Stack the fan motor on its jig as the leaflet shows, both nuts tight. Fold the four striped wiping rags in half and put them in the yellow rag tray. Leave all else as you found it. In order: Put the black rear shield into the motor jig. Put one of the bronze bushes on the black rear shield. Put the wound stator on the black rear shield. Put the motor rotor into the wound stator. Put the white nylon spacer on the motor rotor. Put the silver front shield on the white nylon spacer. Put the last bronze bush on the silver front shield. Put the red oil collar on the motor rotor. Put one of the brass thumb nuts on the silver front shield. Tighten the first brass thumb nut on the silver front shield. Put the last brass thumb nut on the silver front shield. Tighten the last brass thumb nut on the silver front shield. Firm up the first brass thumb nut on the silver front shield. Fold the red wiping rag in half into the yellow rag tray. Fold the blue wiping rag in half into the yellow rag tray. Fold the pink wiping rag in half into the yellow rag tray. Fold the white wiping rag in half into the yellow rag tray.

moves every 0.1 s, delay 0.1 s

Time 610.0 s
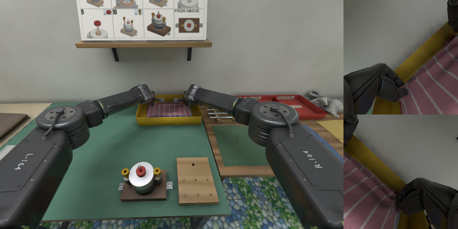C541 R521610404500597526497474597000t514539602i518551604m504548604r490546602l477547592e565560308 L473610404500597526502526403000t513468604i516456606m503456605r489461603l477460592e432562307 E500540

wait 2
Rt501511495
Rt500504498i499496499m500500499r499504500l499504500 Lt501488495i501507497m500501499r499495501l498495501
Rt499489502i500504501m499508501r499511500l500507500 Lt500503499i501493500m500490500r499488501l498487501
Rt499479503i500510501m499513501r500515500l498514500 Lt499513500i501484500m500484500r499481501l499478501
Rt499477503i500511501m500513501l500512500 Lt499516501i500483499m500485500r500482499l500482500
Rt500485501m500508500r500507500 Lm500490500r501488499l501490499
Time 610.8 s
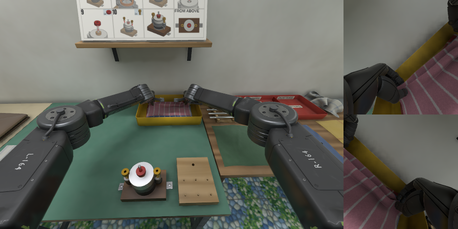C541 R521610404500597526497474596010t513531603i518554605m503554605r489555602l477554592e564560308 L473610404500597526502526403009t513470603i518451606m503448605r488451603l475449593e433562307 E500540

Rt500494500i500503500r500503500l501505500 Lt500506500r501493499l502495499
Lt500502500i500499500l501497499
hold
hold
R500498498 L500498498
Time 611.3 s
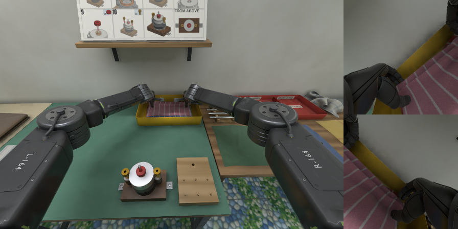C541 R521610404500597526497474596033t513517604i518562605m503562605r489562602l477564592e564560308 L473610404500597526502526403033t513484604i518438605m503438605r489438602l477436592e433562307 E500540

R500495498 L500495499e503495500
R500490499 L500489499
R500483500 L500483500
R500478500 L500477500
R500474498 L500474498
R501474496499500500500 L500473495499500500500
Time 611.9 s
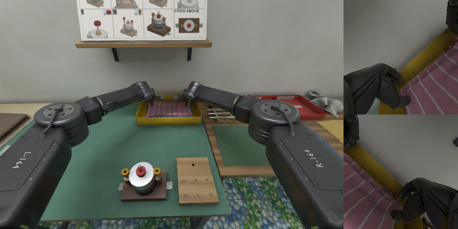C541 R521606405500597526497474596033t513517604i518562605m503562605r489562602l477564592e564558308 L473606405500597526502526403033t513484604i518439605m503438605r489438602l477436592e432559307 E500540

R501475492 L500474490
R501476487498500500500 L500477485498500500500
R501478483498500500500 L500479481498500500500
R502479481497500500500 L499480479497500500500
R502481479497500500500 L500481478497500500500
